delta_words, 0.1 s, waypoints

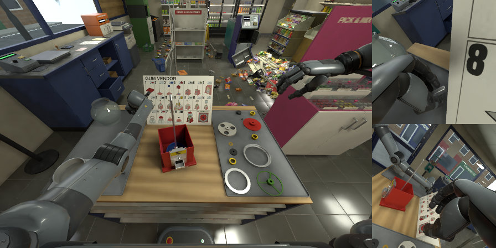R 360 239 387, -39 92 9, -90 -40 18, 33, tips 17 22 124, 26 71 125, 6 71 125, -13 40 67. L -325 556 640, 10 98 18, 88 0 -48, 17, tips 17 -30 124, 25 -63 125, 6 -64 125, -13 -40 67. Base. Head 0 46. Camera 593, 0 72 70, 100 0 0

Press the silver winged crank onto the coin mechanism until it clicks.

R right 0 open 1t500499500i500500500m500500500r500500501 L left 1 down 1 close 9t500496500i499506500m500506500r500500500 B500500500
